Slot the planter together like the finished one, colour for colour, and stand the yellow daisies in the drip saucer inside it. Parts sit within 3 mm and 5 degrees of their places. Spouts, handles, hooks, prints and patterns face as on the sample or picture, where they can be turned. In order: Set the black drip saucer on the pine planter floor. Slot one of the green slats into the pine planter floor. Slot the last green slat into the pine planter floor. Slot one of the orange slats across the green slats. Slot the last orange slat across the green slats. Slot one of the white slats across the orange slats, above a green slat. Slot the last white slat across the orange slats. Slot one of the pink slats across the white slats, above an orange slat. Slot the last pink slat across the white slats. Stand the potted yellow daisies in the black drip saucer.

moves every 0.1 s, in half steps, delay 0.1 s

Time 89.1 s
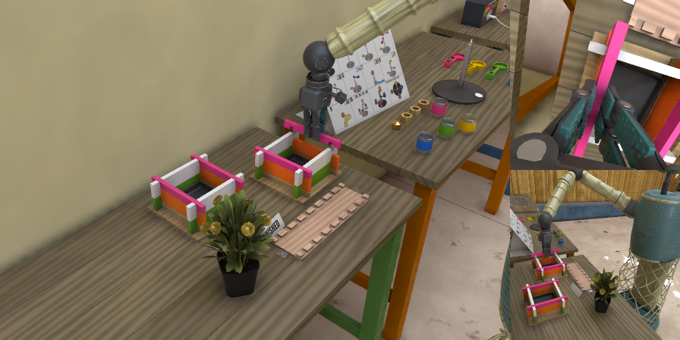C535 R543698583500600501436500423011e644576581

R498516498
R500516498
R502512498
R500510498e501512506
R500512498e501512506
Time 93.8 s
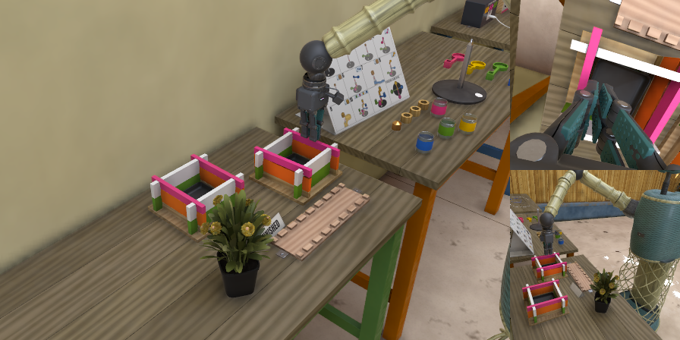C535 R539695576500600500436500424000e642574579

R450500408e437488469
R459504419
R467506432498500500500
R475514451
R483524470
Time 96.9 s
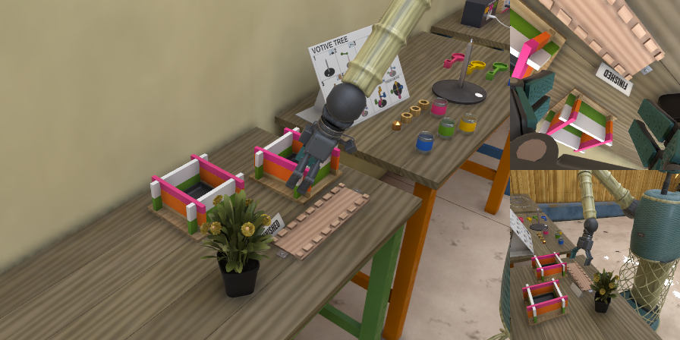C535 R528688513459591510477501403104e621549552

R503500420501472526500
R503500420501472528500
R501500420499472528500
R497504419497472526500
R489510418497474526500e469588539
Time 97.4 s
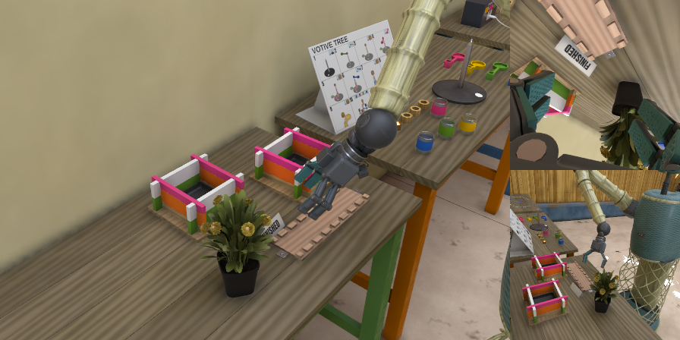C535 R529688490437578498503500400104e620564563

R475522421495476524500e455596527
R464534427496478520500e449602520
R457540449496486514500e457610521
R457538473497494508500e470594519
R467528488e479558510
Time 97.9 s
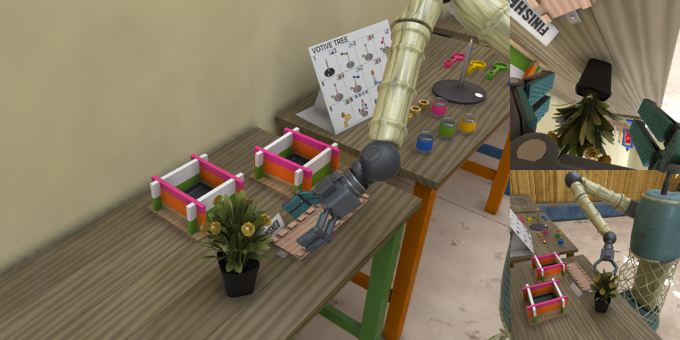C535 R523695470426565482523500403104e608588569

R478516496
R490508499
hold
hold
hold
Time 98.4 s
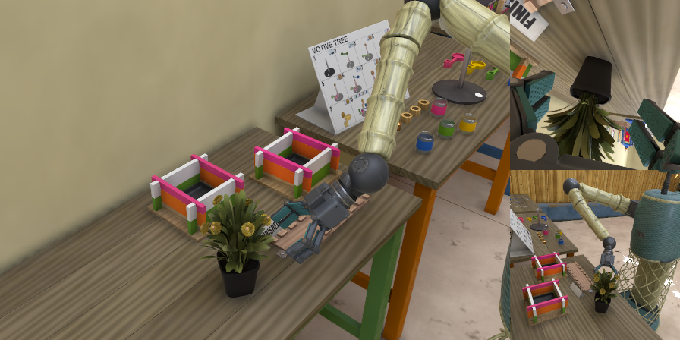C535 R518699469425564481524500403104e604596570

R486504496
R473510493
R459518487500502502500
R449522484502504502500
R449526484502504500500
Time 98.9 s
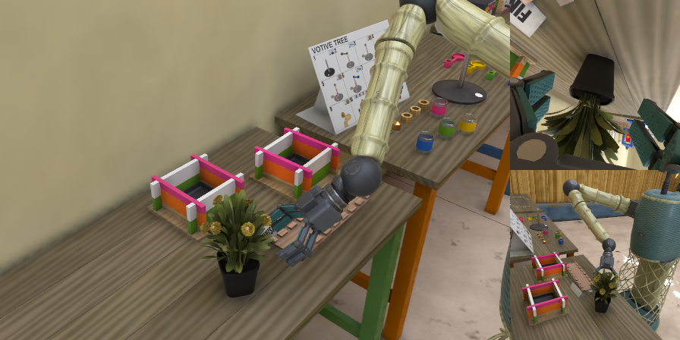C535 R512701468425563482523500403104e600599568

R455524487
R461526490500502502500e470522480
R465524492
R475518493
R484512496
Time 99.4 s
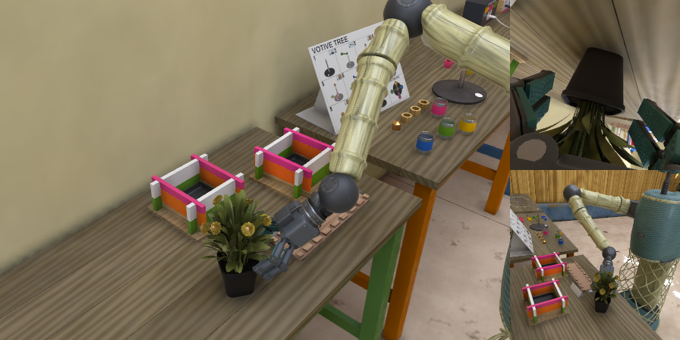C535 R500708464424563484521501402104e591605561

hold
hold
hold
hold
R500500498500500500475
hold
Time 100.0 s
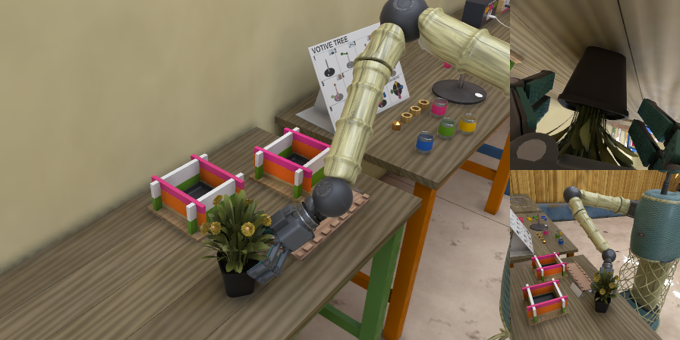C535 R498710464424563484521501402104e589606560

hold
hold
hold
hold
R500496500
R500490500
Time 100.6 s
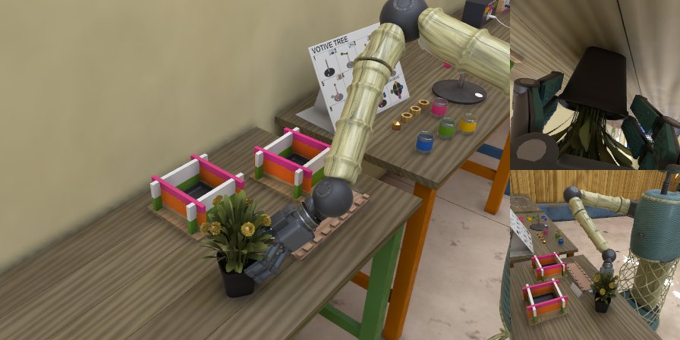C535 R498710464424563484521501402088e589606560

R500486500
hold
hold
hold
R502482502500502500500
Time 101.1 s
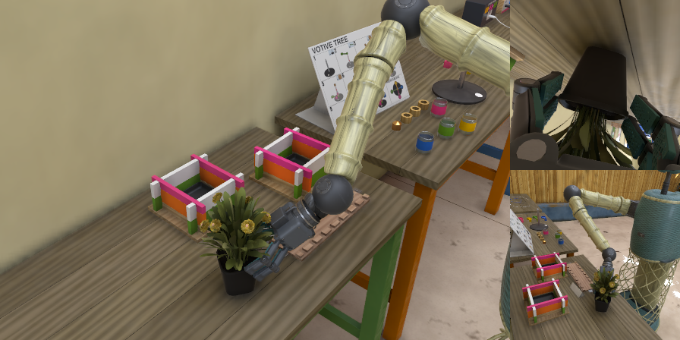C535 R498708464424563484521501402088e590605560

R503466508500506500500
R505458523500516500500
R508458535500524500500
R511464546500530500500e514470502
R512466554500536500500
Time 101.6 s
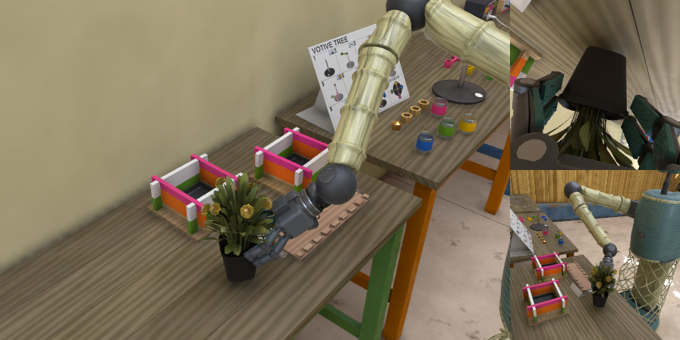C535 R499700469423564492510500401088e593599561

R512470554500538500500
R512474554500538500500
R514476556502538500500
R514476556502540500500
R514474556500540500500
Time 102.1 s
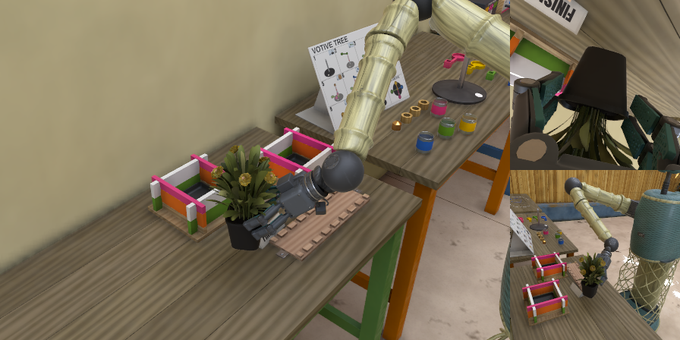C535 R503693483425564518476500403088e596593562

R512474554500538500500
R514476556500538500500
R514476556500540500500
R514476556502540498500
R514476554502538498500
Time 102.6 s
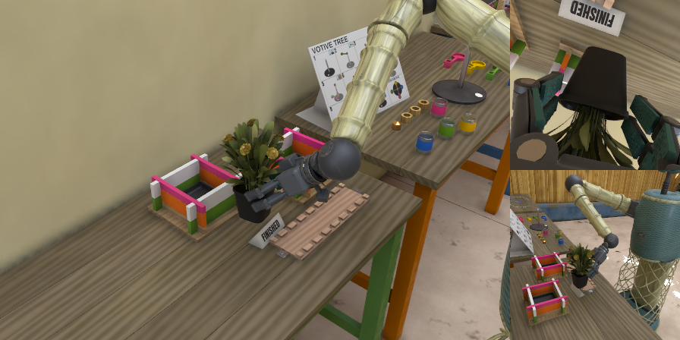C535 R507686499437564543443499418088e598589562

R514476554500538500500
R514476554500538500500e506498503
R514478554502538500500e504500502
R514480554502538500500e502498500
R514480554500538500500e506496503
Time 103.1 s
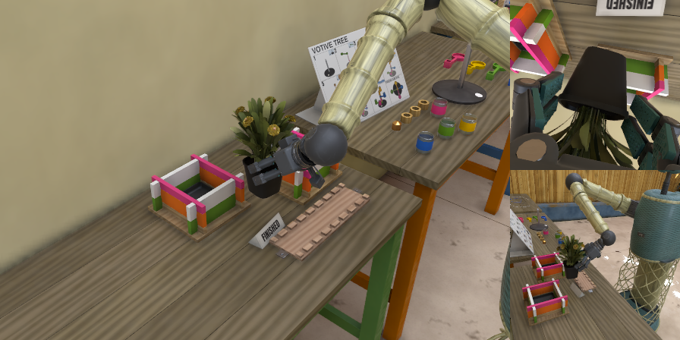C535 R511681514457565562418500443088e600587562

R514482554500538500500e504500502
R514484554500538500500e504502502
R514484554500540500500e504504504
R514484552502540500500e502492498
R516486552502538500500e498470484
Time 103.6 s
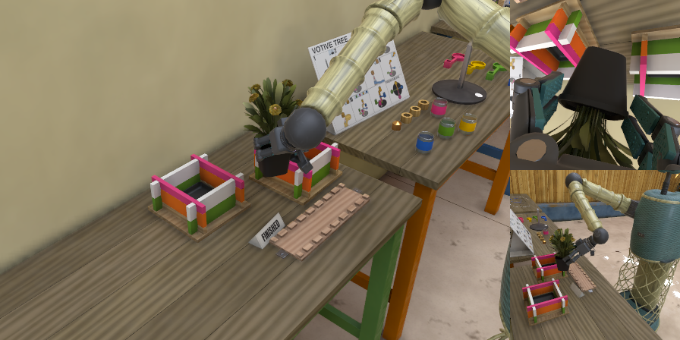C535 R515676528482566573403500476088e601587564

R514488552500538500500e498462480
R514490552500538500500e499460478
R514494552500538500500e497466477
R514494552502538500500e495468477
R514498552500538500500e495484487
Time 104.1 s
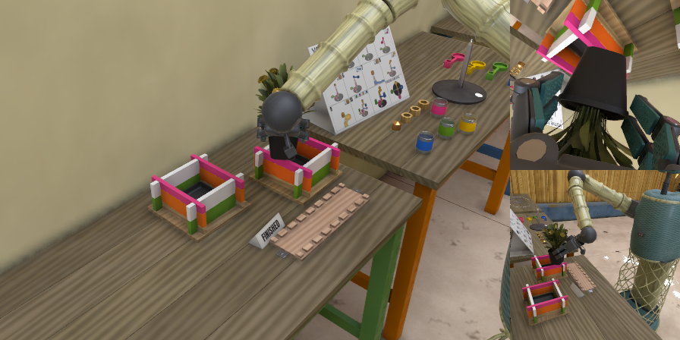C535 R519674543509566574401500512088e601579559

R514500550500536500500e495486487
R516506552500536500500e492486483
R514508550502536500500e488486481
R514520550502536500500e482498484
R513536548500536500500e482520496
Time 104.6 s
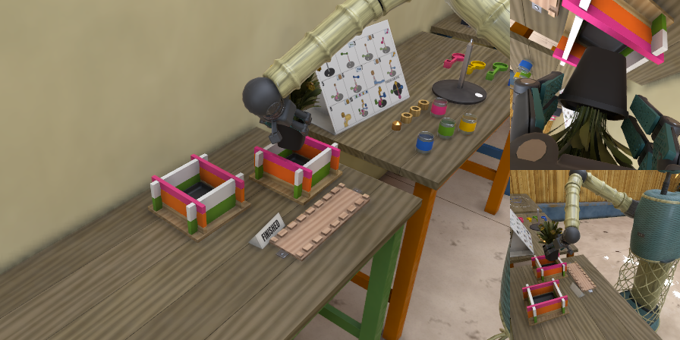C535 R523675558535567566411501546088e599575555

R510562537500528500500e479544508
R507578525502516500500e479554512
R503574510502506500500e477548505
R500558498e482536502
R500538496500500502500
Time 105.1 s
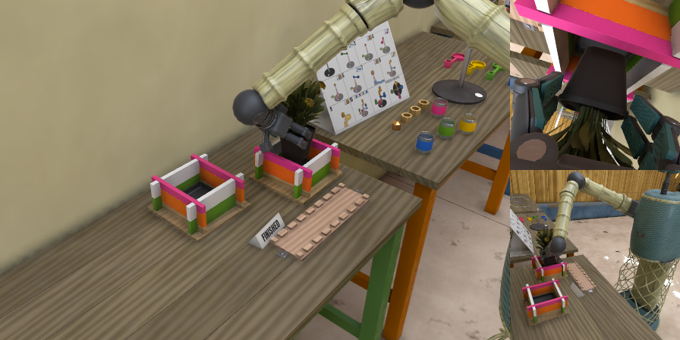C535 R526692567548566557423500564088e594585556

R500522498
R502510500
hold
hold
hold
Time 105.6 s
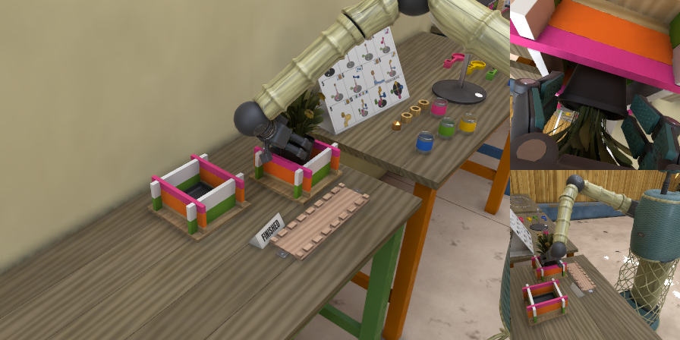C535 R526698566548567557423500564088e592589556

hold
hold
R504510500502500498500
R508522503
R508526503
R506524501e499516506
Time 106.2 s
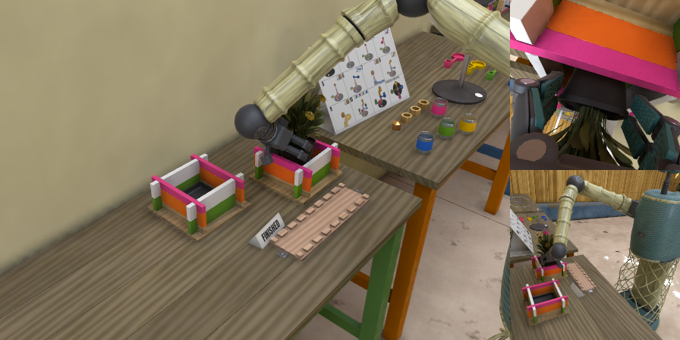C535 R527701567548566558423500564088e591590556

R504520498
R502516500
hold
R500502498
hold
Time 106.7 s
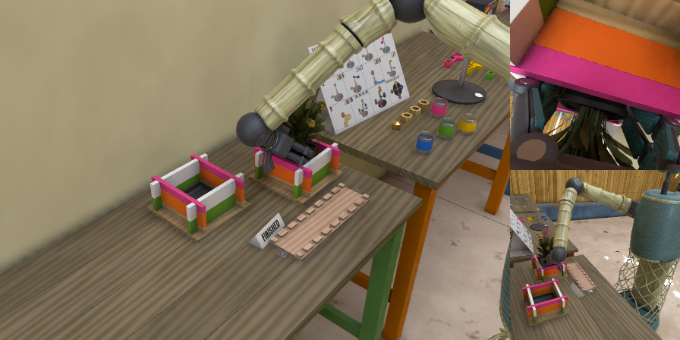C535 R527706567549566558423500564088e590593557

hold
R500502500
R502502502500500500500
R504504504
R504504504500500500500
R502504502
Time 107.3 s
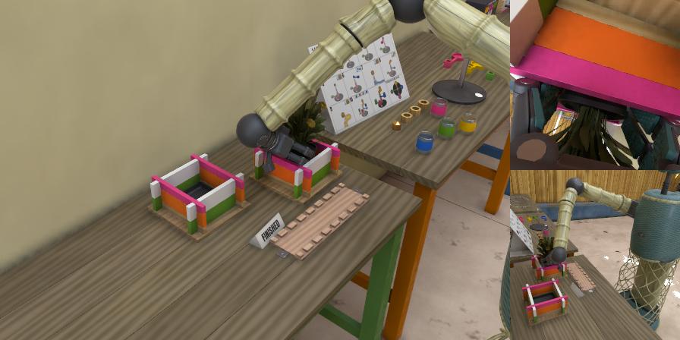C535 R528706567549565558423500564088e590593556

R500506500500500502510
R500504500500500502504
hold
hold
hold
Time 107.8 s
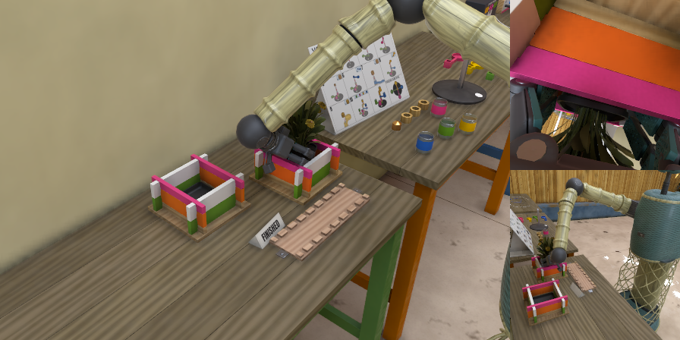C535 R528706568549565558423500564092e590593556

R500500500
hold
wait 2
R494492495
R489484489
R486480482
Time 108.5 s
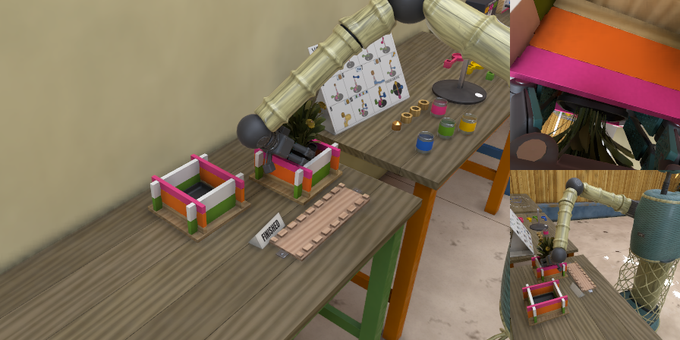C535 R528706568549565558423500564092e590593556

R484478480500500500504e493496491
R482476478e495494491
R482476478e491492487
R481474476e488490483
R479472471e488490483
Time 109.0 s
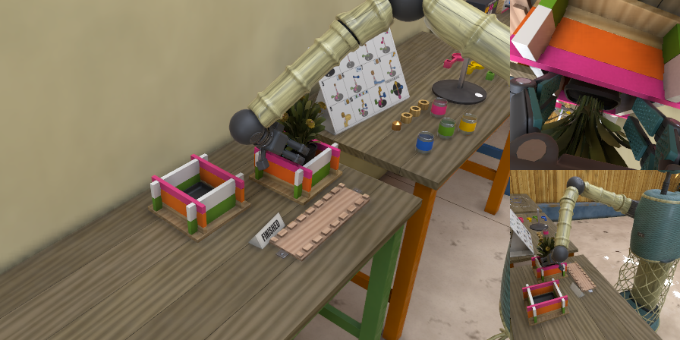C535 R523700562549565558423500564092e588591553

R479472471496498502500
R479472475492496503500
R477464473485492504500
R474458467479488504500e517480508
R472454465477486503500e521482512
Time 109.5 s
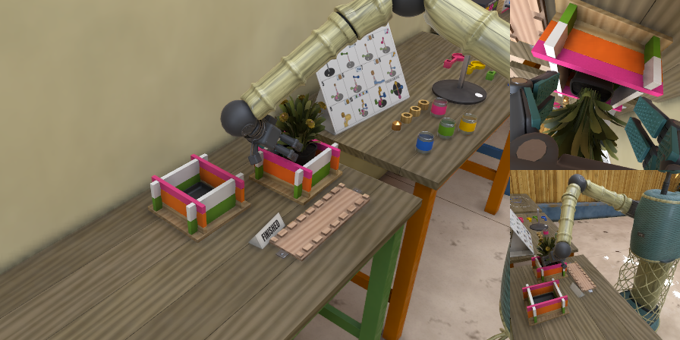C535 R517692555545570556421502561096e588586550

R472454467475484505500e521482512
R475448471473482505500e526478515
R482444478473482503481e534478520
R489440487473480505500e541478527
R496436496473478505500e552478534
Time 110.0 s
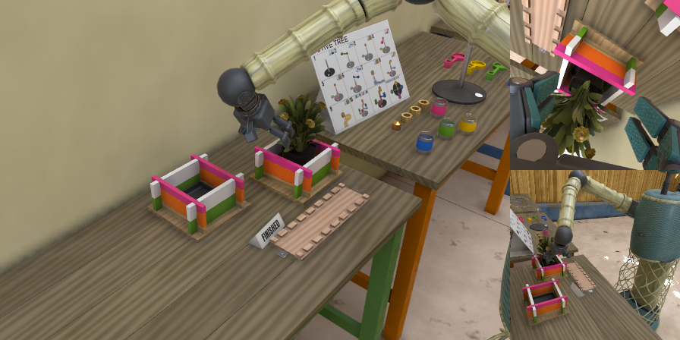C535 R510678547534583544412512546092e594581554

R507432507473478507500e562480541
R514432518473478509500e573482547
R523438529475476509500e581488551
R530448536477474511500e588496556
R535460544478472514500e594506559
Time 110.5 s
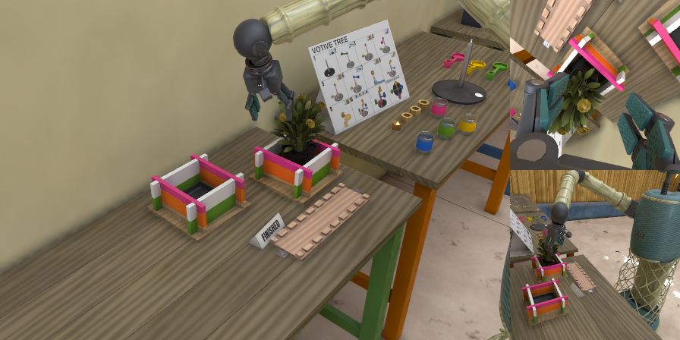C535 R512660549520594528403513522077e612576565

R541470549480472514500e600514560
R544478551480472516500e600524558
R544484555480474516500e602532556
R546490558480474516500e601538552
R548494558482474516500e601542546
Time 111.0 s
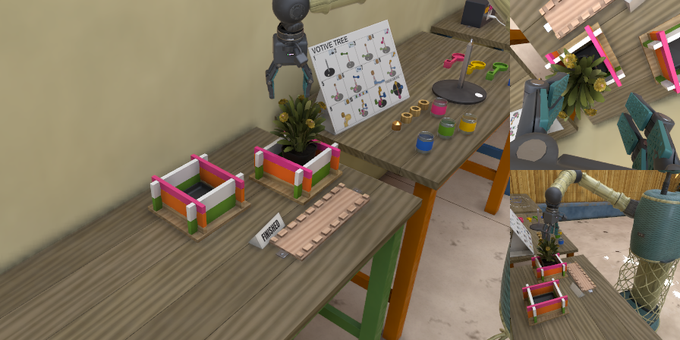C535 R523652563500599512400501494077e639580581

R550498558482474516500e598550541
R550502558480474516500
R548506558480474516500
R546512554482476516500
R544518551484476516500e576558521
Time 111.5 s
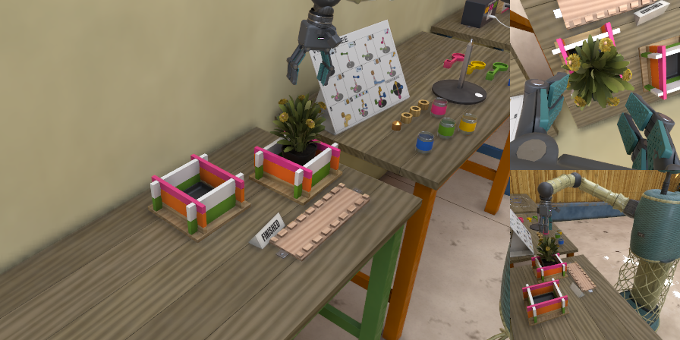C535 R537652579484598493406482471077e666593592

R543524549484476518500
R539532547484476520500
R535538544484476520500
R532546538486478521500
R530554534487478523500
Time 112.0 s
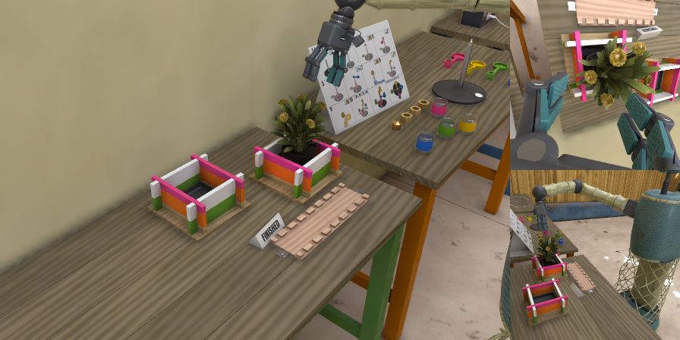C535 R548660593470592473420461455077e685608596

R525560529487478525500
R521562527489480525500
R520562522489480523500e528548501
R518556518490482521500
R516548516490486517500
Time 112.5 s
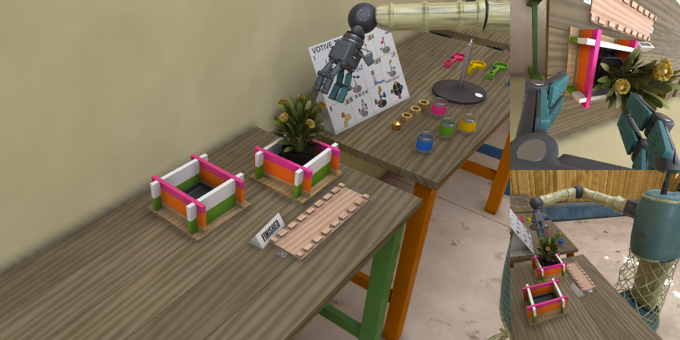C535 R555676601459580456441440446077e695620596

R513536514492488513500
R509524507495492509500
R504514502495494506500
R502506500
hold
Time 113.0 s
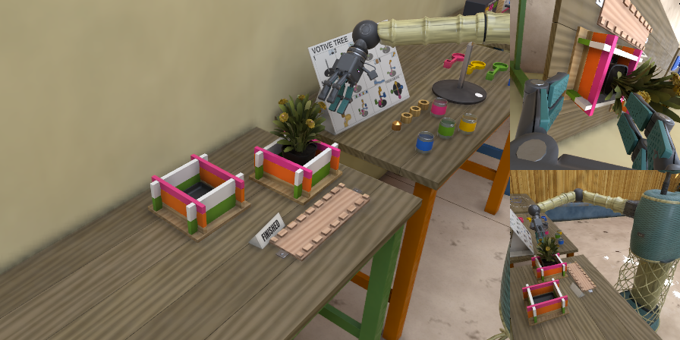C535 R558685605455571446454430446077e696626596

hold
hold
hold
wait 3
R501508494498500502500
R501524492491500507500
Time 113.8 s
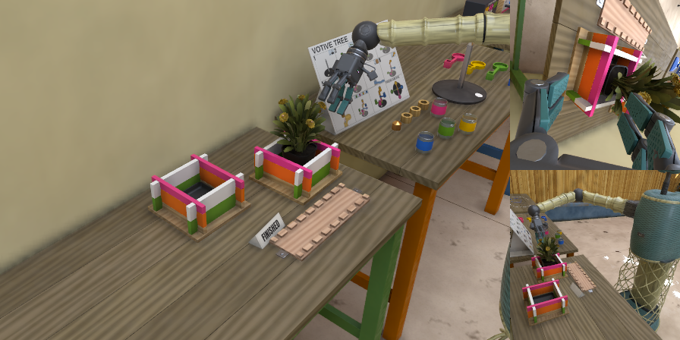C535 R559686604455571446454430446077e696626596

R501546488484502514500
R500562482480502518500
R487568470478500520500
R472564459478500520500
R465554454482500514500e476542501
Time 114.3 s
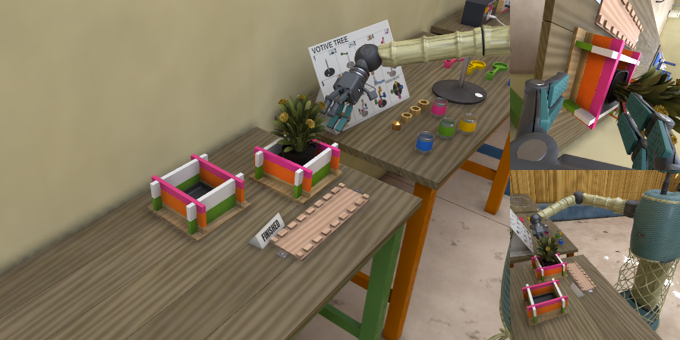C535 R558699600447556437464417457077e696633597

R465542454489500509500
R467532456
R472524463498502502500
R479516471
R488510483
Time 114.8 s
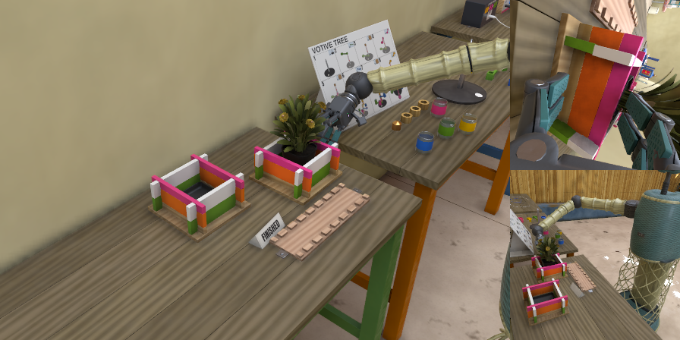C535 R549710589443545432471411465077e689641597

R495504491
hold
hold
hold
R496504498
R494508495
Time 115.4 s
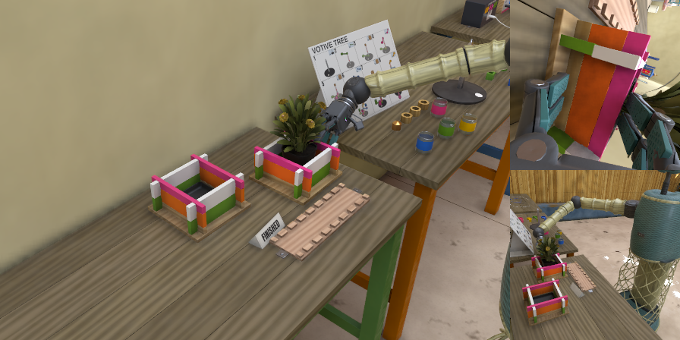C535 R547712587442545432470411466077e688641597

R495506493
R495502493
R495498491
R495498491
R495498493
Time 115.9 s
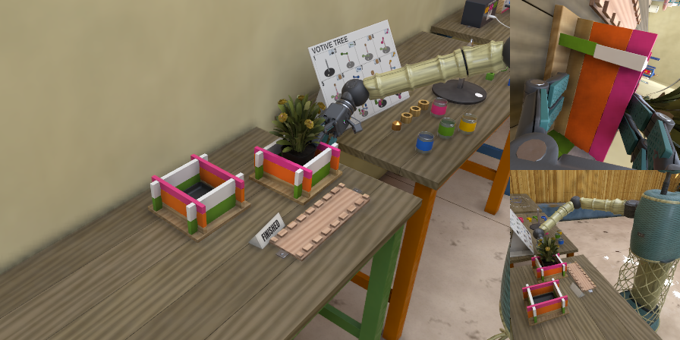C535 R546713585442545432470411466077e687642597

R495500493
R497500494
hold
R498498498
R500496500
R506492505
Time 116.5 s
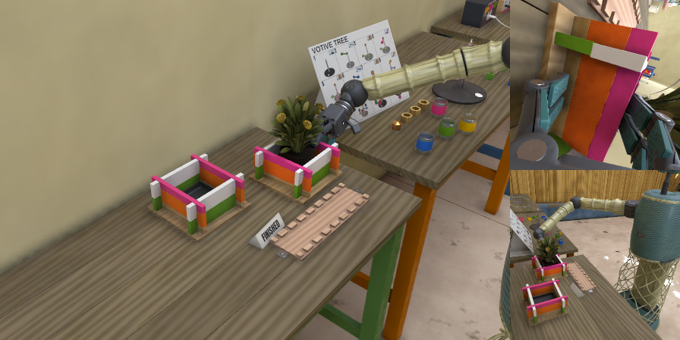C535 R545713584442545432470411466077e686642597

R513488514
R521480525
R530474536502500500500
R543464549506500497500
R548454558509500493535e541478497
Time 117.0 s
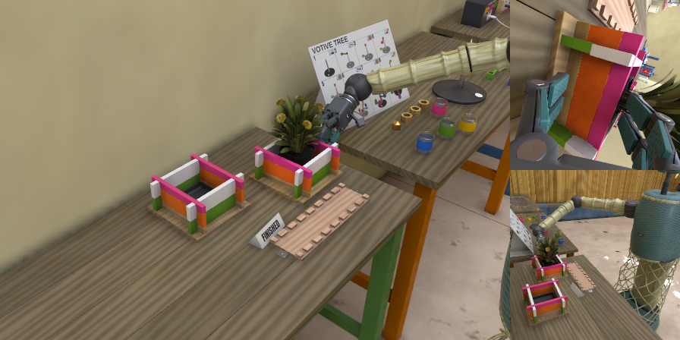C535 R549709590442546432470411465077e690640597

R544438551518498486500e539466496
R534426540525498479500e528456497
R519416524529500475500e516454498
R507422507527500477500
R500452498516500486500
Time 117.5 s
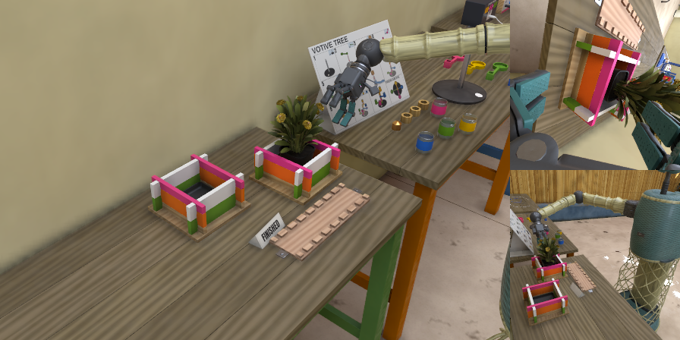C535 R560692602450564442458424451112e699630596

R498482498
hold
hold
hold
hold
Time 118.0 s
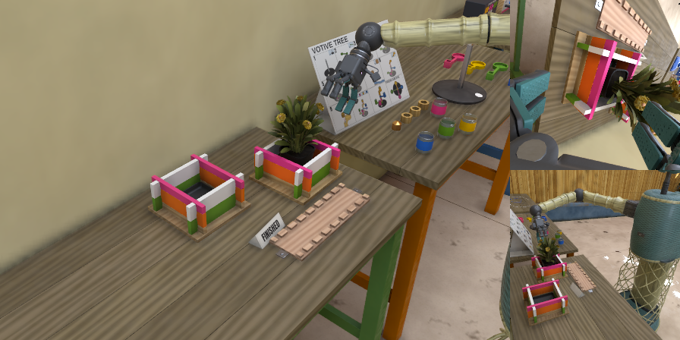C535 R560686603454571447454430446112e699627596

R497496494
R495496491
hold
hold
hold
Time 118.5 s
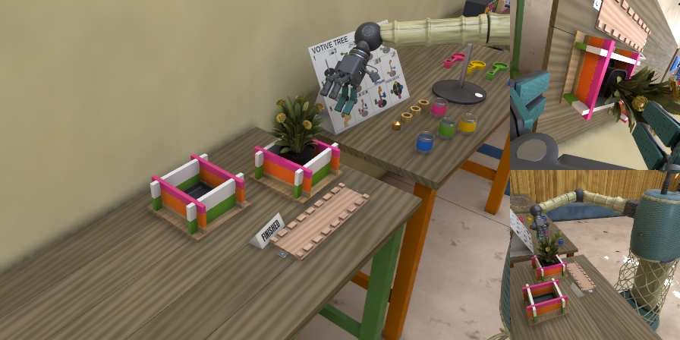C535 R560685602454571447454430446112e699627596

hold
hold
hold
hold
hold
